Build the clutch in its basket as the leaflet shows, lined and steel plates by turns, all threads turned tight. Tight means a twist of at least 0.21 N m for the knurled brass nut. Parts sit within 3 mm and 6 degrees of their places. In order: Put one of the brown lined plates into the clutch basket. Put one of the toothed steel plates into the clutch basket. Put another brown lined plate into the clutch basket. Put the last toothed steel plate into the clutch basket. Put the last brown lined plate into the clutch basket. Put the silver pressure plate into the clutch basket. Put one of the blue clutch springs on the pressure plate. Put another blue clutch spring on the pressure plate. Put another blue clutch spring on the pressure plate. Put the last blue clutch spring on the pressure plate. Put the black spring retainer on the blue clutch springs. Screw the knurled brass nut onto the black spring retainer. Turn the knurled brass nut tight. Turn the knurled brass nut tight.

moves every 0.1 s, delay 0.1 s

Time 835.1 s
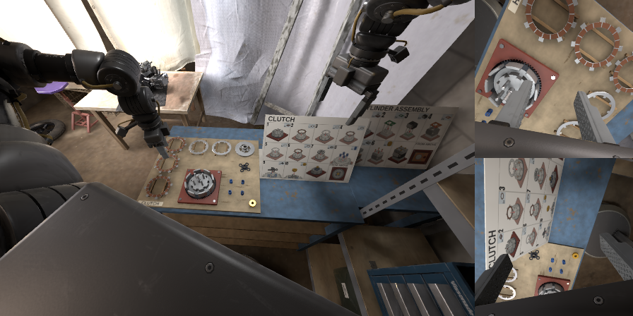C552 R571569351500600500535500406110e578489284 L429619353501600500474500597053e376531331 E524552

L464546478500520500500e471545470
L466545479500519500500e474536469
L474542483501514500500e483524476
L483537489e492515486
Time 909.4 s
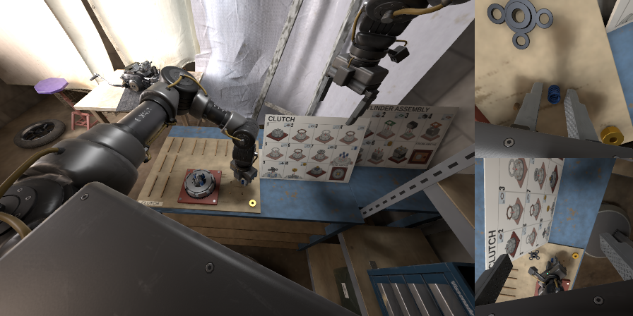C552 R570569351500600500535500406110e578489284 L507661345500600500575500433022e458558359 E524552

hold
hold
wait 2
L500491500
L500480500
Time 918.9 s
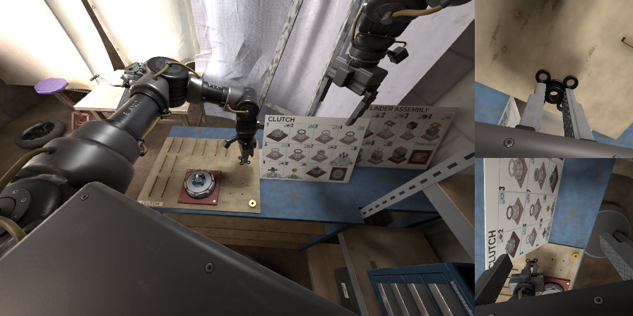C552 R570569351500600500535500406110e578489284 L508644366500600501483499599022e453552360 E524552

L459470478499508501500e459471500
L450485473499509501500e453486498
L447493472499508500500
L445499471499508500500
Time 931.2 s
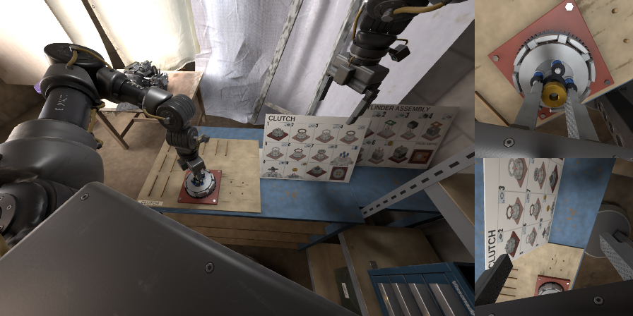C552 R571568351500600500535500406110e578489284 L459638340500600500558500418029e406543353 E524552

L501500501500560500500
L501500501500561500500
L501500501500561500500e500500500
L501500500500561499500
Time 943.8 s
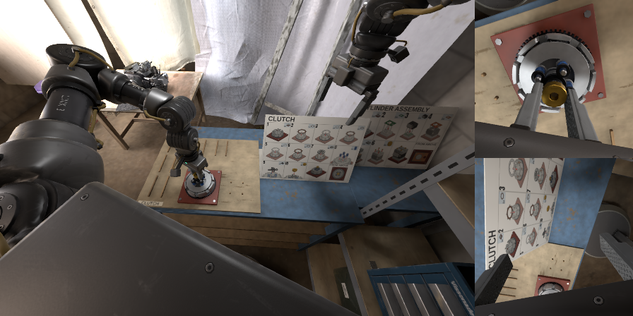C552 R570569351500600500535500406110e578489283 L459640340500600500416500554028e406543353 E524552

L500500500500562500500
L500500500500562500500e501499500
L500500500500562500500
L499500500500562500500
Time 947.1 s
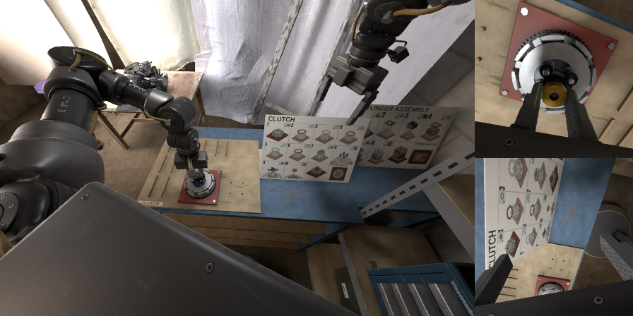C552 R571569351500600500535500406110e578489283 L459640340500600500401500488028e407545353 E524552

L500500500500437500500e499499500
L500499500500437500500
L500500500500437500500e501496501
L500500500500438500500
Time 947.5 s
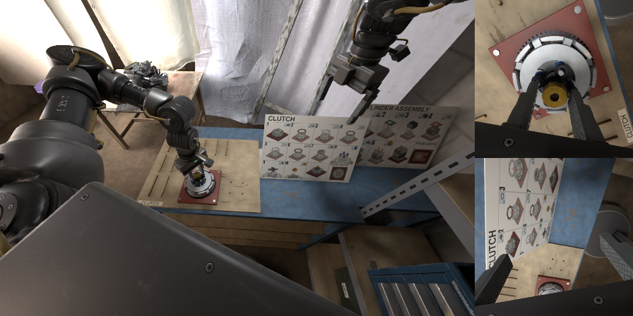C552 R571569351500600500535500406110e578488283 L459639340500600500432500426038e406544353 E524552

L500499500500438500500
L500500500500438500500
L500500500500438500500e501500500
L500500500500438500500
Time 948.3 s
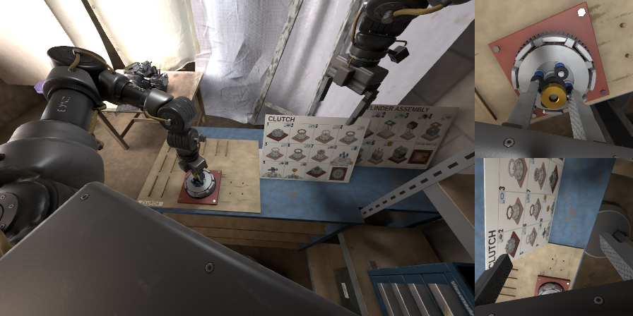C552 R570569351500600500535500406110e578489283 L459640340500600500584500446038e406544353 E524552

L500499500500437500500e501499500
L500500500500437500500
L500500500500437500500
L500500499500438500500e500500500
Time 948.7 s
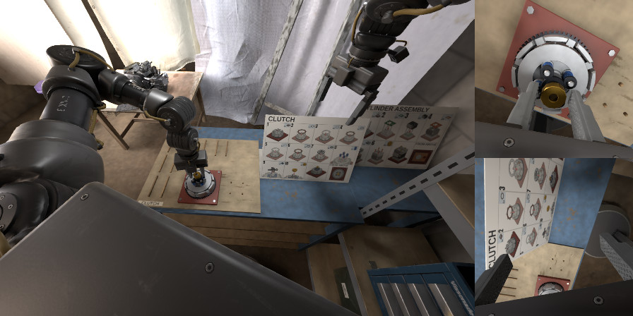C552 R570569351500600500535500406110e578489284 L459640340500600500599500516038e406544353 E524552

L500500500500438500500
L500500500500438500500e503496501
L500500500500439500500
L501500499500438500500
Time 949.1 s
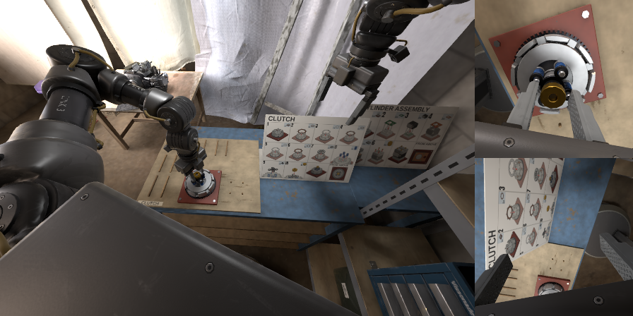C552 R571569351500600500535500406110e578489284 L459640340500600500547500588038e406544353 E524552

L501500499499438500500
L500499500499438500500
L499500500500438500500e500497500
L500500500500438500500
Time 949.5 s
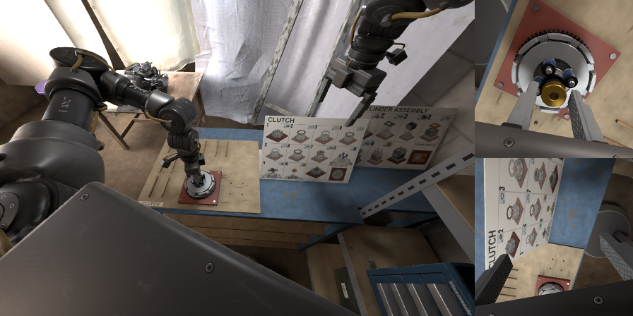C552 R570570351500600500535500406110e578489284 L459641340500600500467500594038e406545353 E524552

L501500500500441500500
L501499500500460500500
L500500500500482500500
hold
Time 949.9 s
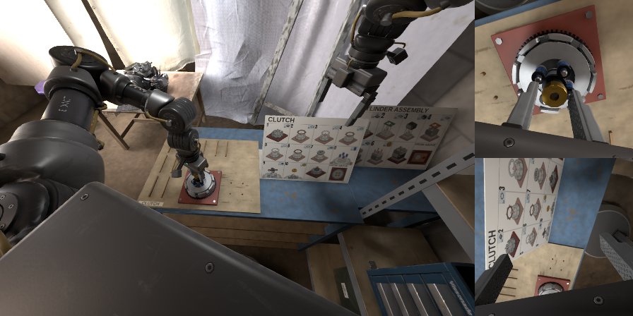C552 R570570351500600500535500406110e578489284 L459641340500600500413500549038e407544354 E524552

L500500499500500500462
hold
hold
hold
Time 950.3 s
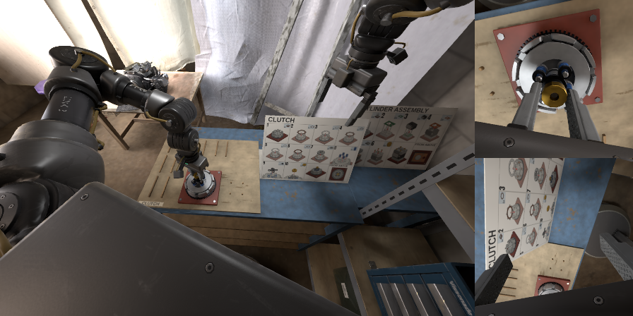C552 R571570351500600500535500406110e578489284 L459641340500600500411500546029e407545354 E524552

L500500500500504500500
L500500500500523500500
L500500500500544500500e501498500
L500500500500558500500
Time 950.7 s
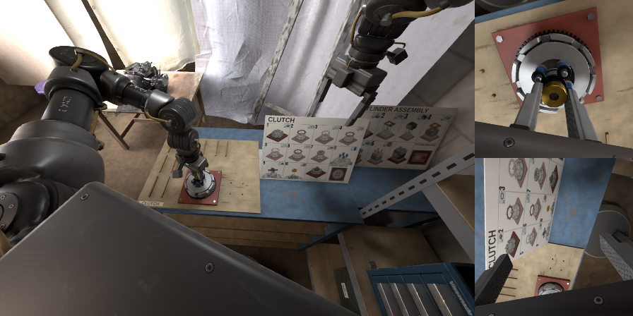C552 R570570351500600500535500406110e578489284 L459641340500600500416500555029e407545354 E524552

L500500500500561500500
L500500500500563500500
L500500500500563500500e500500500
L500500500500562500500
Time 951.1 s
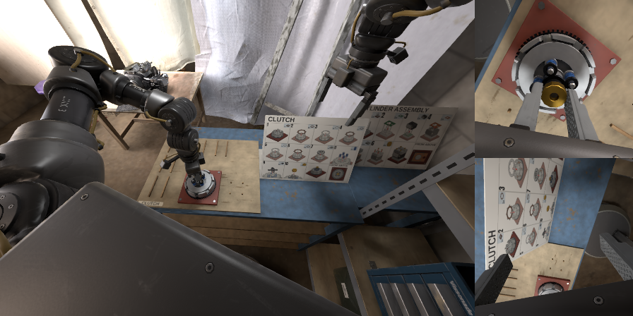C552 R570570351500600500535500406110e578489284 L459641340500600500479500598029e407544354 E524552

L500500500500562500500
L500500501500562500500e500499500
L500500501500563500500
L500500501500563500500
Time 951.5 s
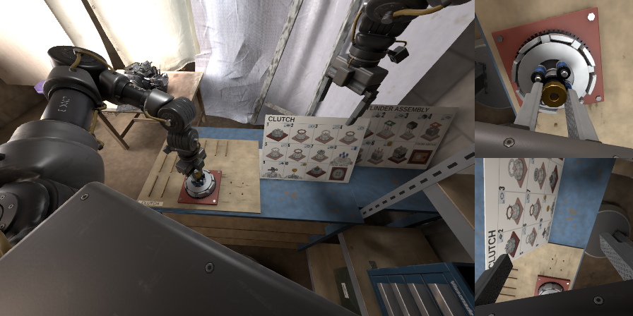C552 R570569351500600500535500406110e578489284 L459640340500600500557500582029e407544354 E524552

L500500501500563500500
L500500501500562500500e501500500
L500500501500562500500
L500500501501562500500
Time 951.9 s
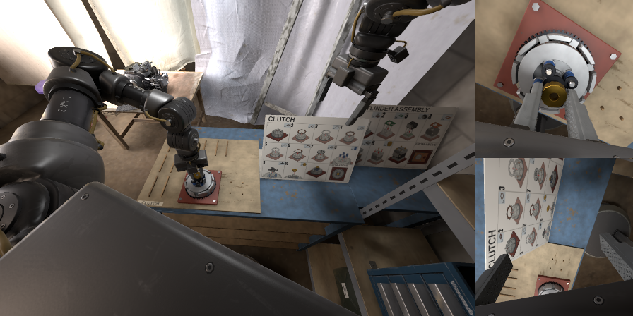C552 R570569351500600500535500406110e578489284 L459640340500600500599500513029e407545354 E524552

L501500501501562500500e500498501
L501500501500561500500
L501500501500562500500
L501500501500563500500
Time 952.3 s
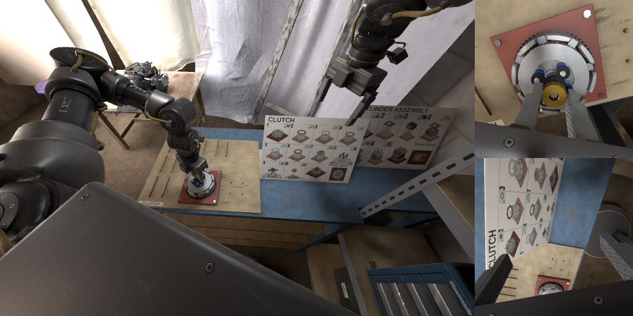C552 R571570351500600500535500406110e578489284 L459642340500600500577500437029e407545354 E524552

L501500501500563499500e500498499
L501500501500562499500
L501500501500562500500
L501500500500562500500
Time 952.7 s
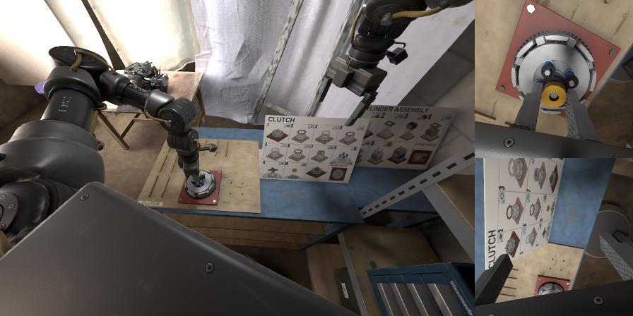C552 R570570351500600500535500406110e578489284 L459641340500600500506500400029e407544354 E524552

L501500500500562500500
L501500500500562500500e499501500
L501500500500563500500
L501500500500563500500e499499500
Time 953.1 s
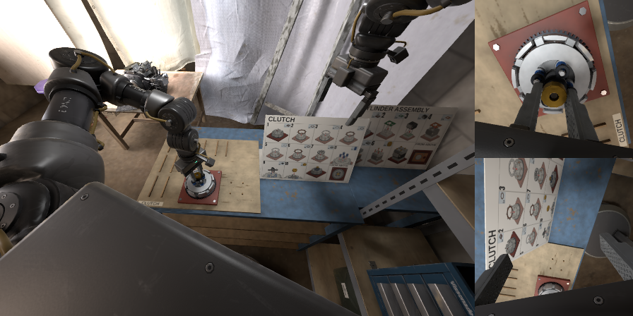C552 R571570351500600500535500406110e578489284 L459641340500600500431500428029e406545353 E524552

L501500500500559500500
L501500500500539500500
L501500500500517500500
L501500500500504500500
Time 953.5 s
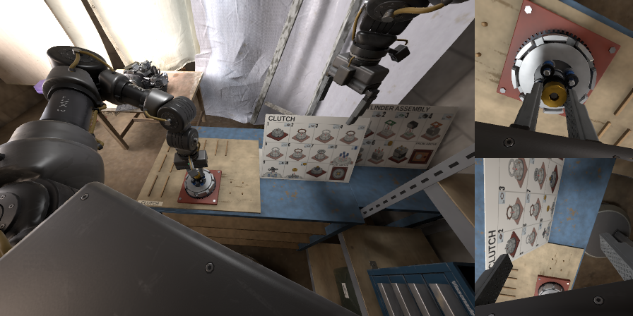C552 R571569351500600500535500406110e578489283 L459640340500600500400500492029e406544353 E524552

hold
hold
L501500500500478500510e500496501
L501500500500456500500
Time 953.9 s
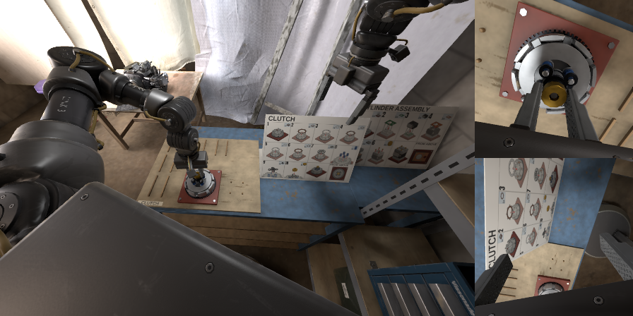C552 R571569351500600500535500406110e578489283 L459640340500600500400500496029e406545353 E524552

L501500500500442500500
L500500499500441500500
L499499499500440500500e497500499
L499500499500440500500
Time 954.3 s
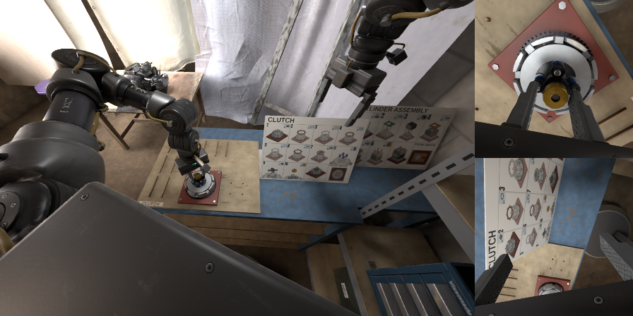C552 R570570351500600500535500406110e578489284 L459642340500600500423500436039e407546354 E524552

L500500500500440500500e499499500
L501499500500441500500
L500500500500441500500e500498500
L500500500500441500500
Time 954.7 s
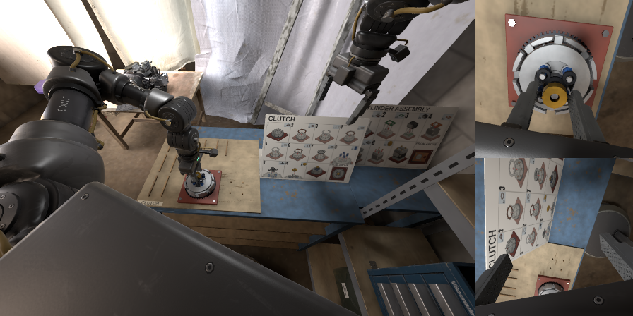C552 R571569351500600500535500406110e578489283 L459640340500600500491500400039e407545353 E524552

L500500500500440500500
L500500500500441500500e499499500
L500500500500441500500
L500499500500441500500
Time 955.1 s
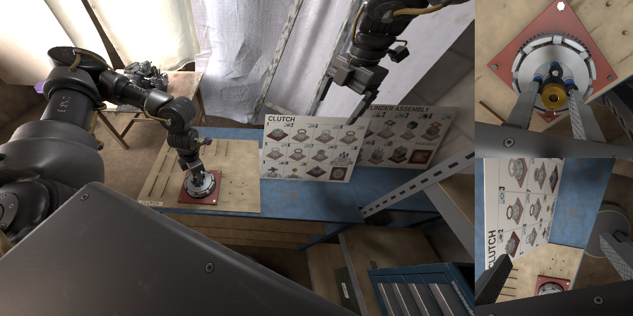C552 R570569351500600500535500406110e578489283 L459640340500600500564500423039e406545353 E524552

L500499500500440500500e502497500
L500500499500440500500
L500500500500441500500
L500500499500441500500
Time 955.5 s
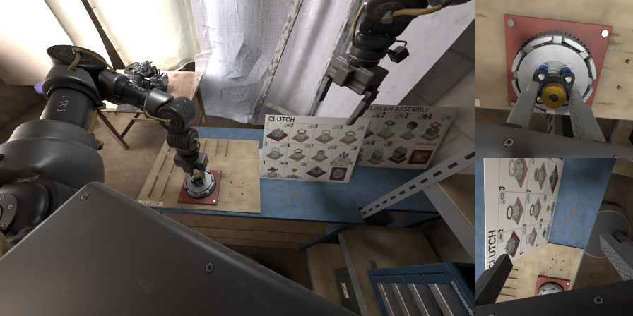C552 R570569351500600500535500406110e578489284 L459640340500600500600500491039e406544353 E524552

L500500500500441500500
L500500500500441500500e502499500
L500500500500440500500
L500499500500441500500
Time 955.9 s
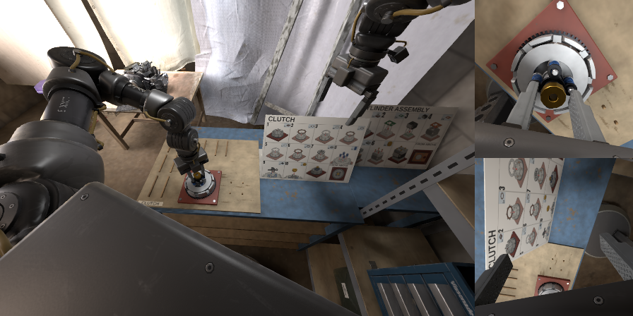C552 R571569351500600500535500406110e578489283 L459640340500600500577500564039e406544353 E524552

L500499499499441500500e500498500
L500500499499444500500
L500501500500463500500
L500501500500483500500
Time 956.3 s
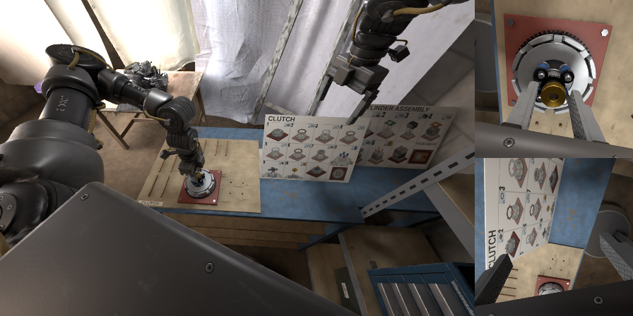C552 R570569351500600500535500406110e578489283 L459640340500600500510500599039e406544353 E524552

hold
L500499500500500500461
hold
hold
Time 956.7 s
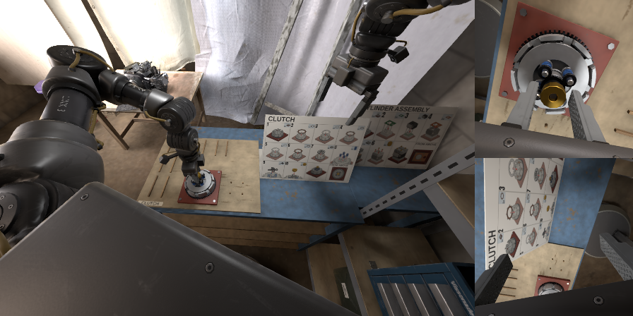C552 R570569351500600500535500406110e578489283 L459640340500600500495500600039e406544353 E524552

hold
hold
hold
L501500500500503500500
L501500500500522500500
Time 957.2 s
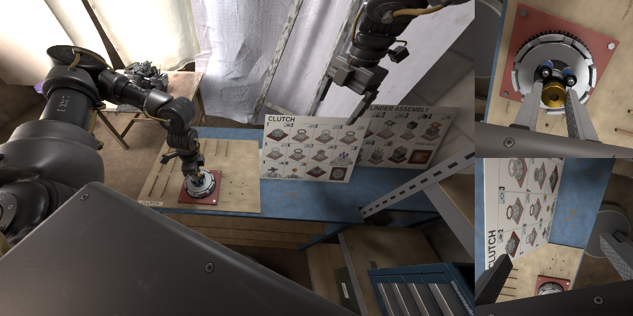C552 R570569351500600500535500406110e578489284 L459640340500600500496500600029e406544353 E524552

L501500500500542500500
L500500500500556500500e501499500
L500500500500559500500
L500500500500559500500
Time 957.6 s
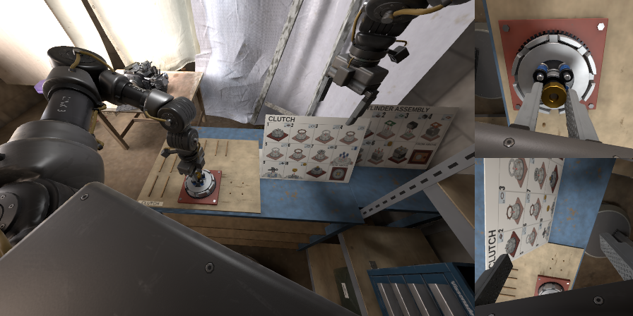C552 R571569351500600500535500406110e578489284 L459640340500600500540500592029e406544353 E524552

L500500500501559500500e501501500
L501500500501559500500
L501500500500559500500e501497501
L501500500500560500500
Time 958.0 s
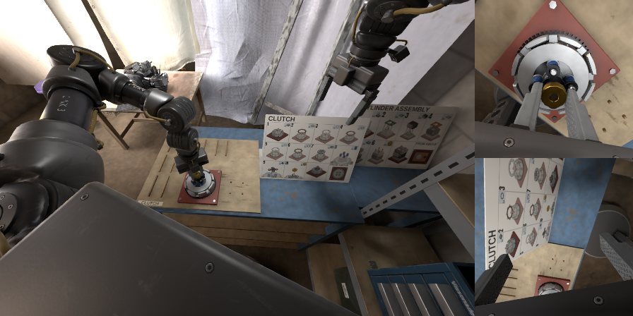C552 R570569351500600500535500406110e578489283 L459640340500600500593500537029e407544353 E524552

L501500500500559500500
L501500500500559500500
L501500500500559500500e498501500
L501500500500560500500
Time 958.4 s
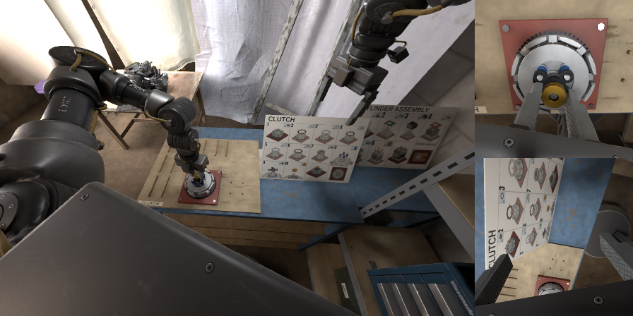C552 R571569351500600500535500406110e578489284 L459641340500600500592500461029e407545354 E524552

L501500500500560500500e498500500
L501500500500560499500
L501500500500560499500e500497500
L501500500500560500500
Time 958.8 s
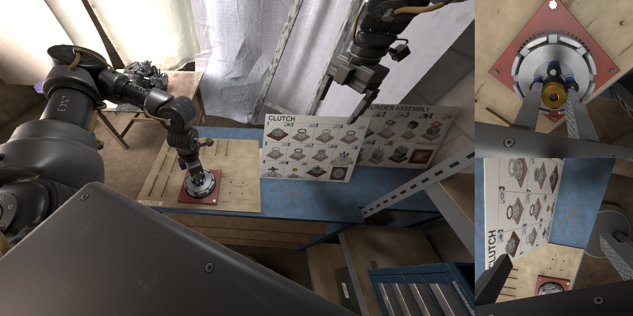C552 R571568351500600500535500406110e578489283 L459640340500600500537500407029e407544354 E524552

L500500500500557500500
L500500500500545500500
L499500501500532500500
L499500501500523500500
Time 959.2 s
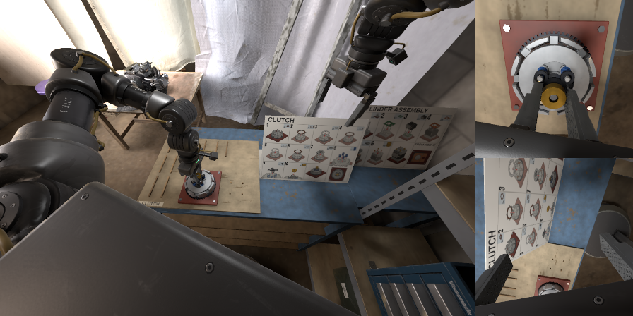C552 R570570351500600500535500406110e578489284 L459642340500600500467500406028e406546354 E524552

L500500500500496500500
hold
hold
hold
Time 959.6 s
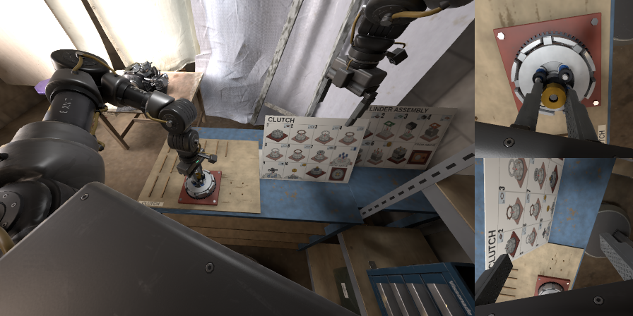C552 R571570351500600500535500406110e578489284 L459642340500600500460500408028e406546354 E524552

hold
L500500500500504500500
L500500500500508500500
L500500500500509500500
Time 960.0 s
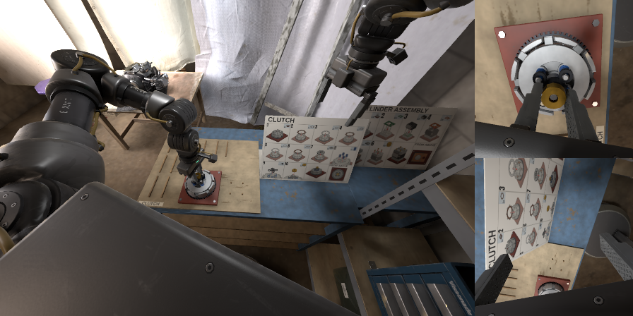C552 R570570351500600500535500406110e578489284 L459642340500600500459500409028e406546354 E524552

hold
hold
hold
L500500500500501500518
hold
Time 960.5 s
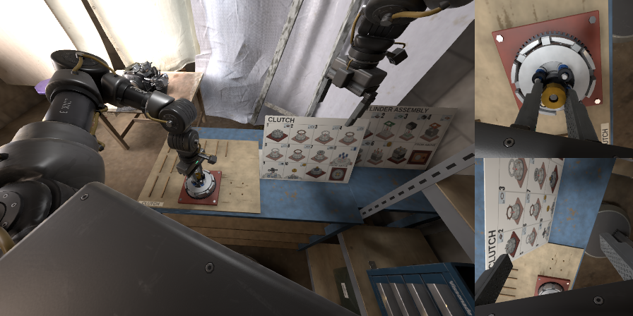C552 R570570351500600500535500406110e578489284 L459642340500600500454500411028e406546354 E524552

hold
hold
hold
hold
L500493500
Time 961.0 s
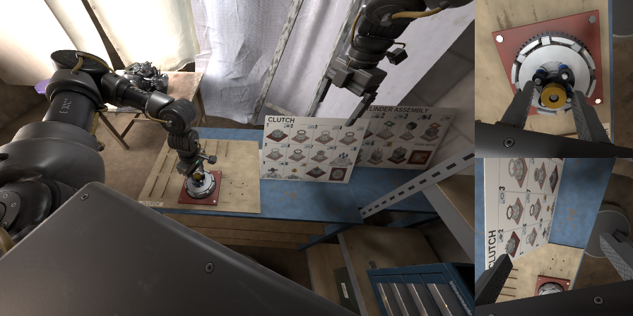C552 R570570351500600500535500406110e578489284 L459642340500600500453500412046e406546353 E524552

L500482500
L500467504500500500520e495473496
L500456509
L501454518e493462491
